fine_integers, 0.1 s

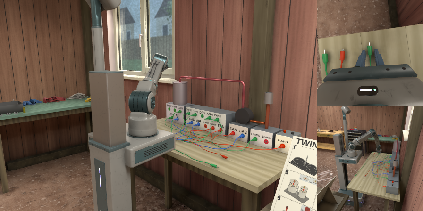R 461 462 15, 9 49 -87, 99 -17 0, 26. Base. Camera -765 -890 522, 71 67 -19, 68 -73 -2
46137,46214,1545,-21067,-17752,-5646,2568,0,0,0

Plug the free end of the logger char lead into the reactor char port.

46043,46230,1432,-21126,-17813,-5585,0,7,0,1
